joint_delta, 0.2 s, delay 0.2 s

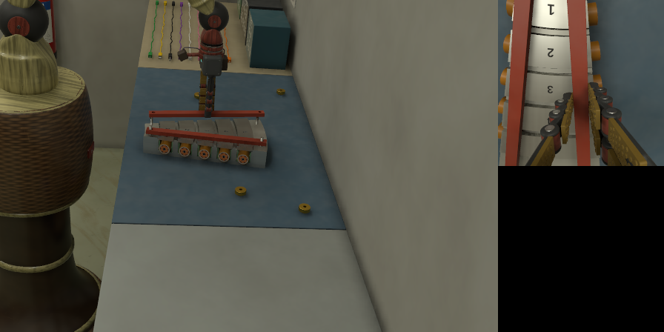R joints -9 9 35 99 0 35 -5, 527 79 108, 0 0 -100, -24 97 0, 20. Torso joints 279. Base. Camera 641 -1599 935, 1 86 -51, 99 4 10

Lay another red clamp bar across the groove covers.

R503497502505503498494490 B500500500
